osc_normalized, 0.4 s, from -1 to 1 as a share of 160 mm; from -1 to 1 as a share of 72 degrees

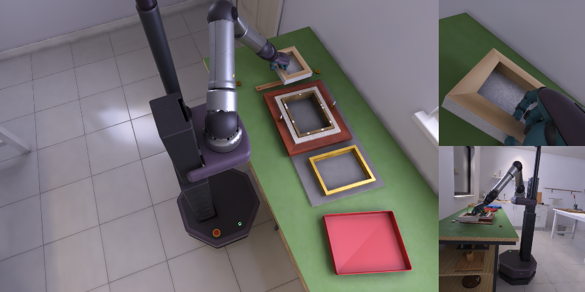R 502 372 897, 4 1 -100, 100 -2 4, 11, tips 17 30 106, 18 69 109, 6 45 62, -10 43 56, -22 42 51. Base. Camera -83 -459 1989, 12 43 -90, 94 -35 -4

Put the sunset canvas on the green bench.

[0.079, 0.499, -0.160, 0.003, 0.001, 0.020, 1.00, 0.000, 0.000, 0.000, 0.000, 0.000, 0.000, 0.000, 0.000, 0.000, 0.000, 0.000, 0.000, 0.000, 0.000, 0.000, 0.000, 0.000, 0.000]
